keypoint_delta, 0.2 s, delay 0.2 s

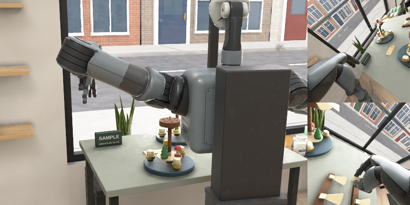R 423 541 1844, -5 100 -2, -6 1 100, 0, tips 16 34 123, 24 56 125, 6 45 64, -13 42 57. L -261 358 1532, 1 100 0, -10 0 -100, 96, tips 17 10 123, 29 -103 124, 6 -103 124, -13 -40 66. Base. Camera 670, 0 24 97, 100 -1 0

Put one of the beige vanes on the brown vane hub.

R416448437505501505502500495t502509498i499491497m500500500r500500500 L500500500t500500500i500500500m500500500r500499499
